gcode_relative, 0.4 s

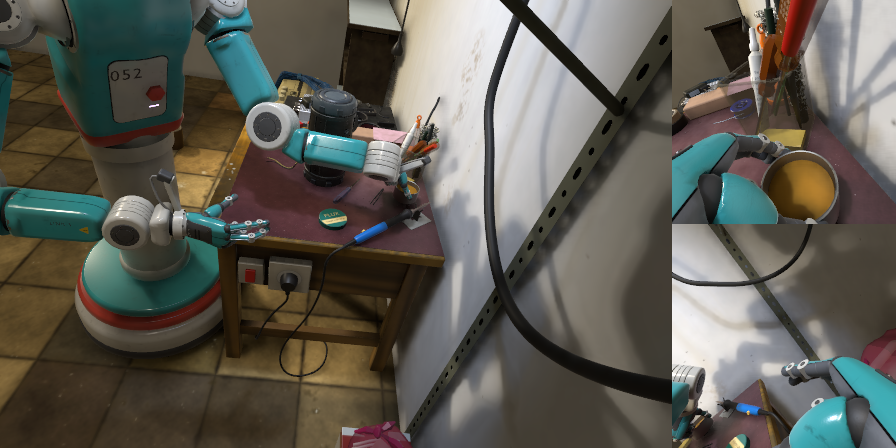R 363 36 549, -4 100 0, 100 4 -7, 63, tips 10 -8 81, 15 69 82, 4 70 83, -7 27 43, -14 26 39. L 410 399 482, 37 47 -80, 79 -62 0, 46, tips 10 -4 83, 16 -60 83, 4 -60 83, -6 -28 37, -14 -28 33. Camera 749 -223 928, -49 59 -64, 69 71 14

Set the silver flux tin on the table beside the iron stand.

T2 G91 G1 X-0.1 Y0.2 Z-7.9 A0.0 B0.0 C0.0 S31.6
